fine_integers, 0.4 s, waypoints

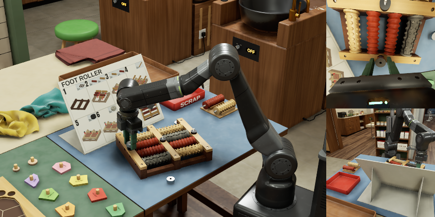R 560 239 81, 0 0 -100, -94 35 0, 37. Base. Camera -529 1541 1168, 51 -71 -48, -81 -58 -1
55974,23863,8130,-17886,25801,5,3705,0,0,0

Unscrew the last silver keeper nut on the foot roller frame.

55982,23881,8150,-16723,26593,4,1705,-21,13,-2
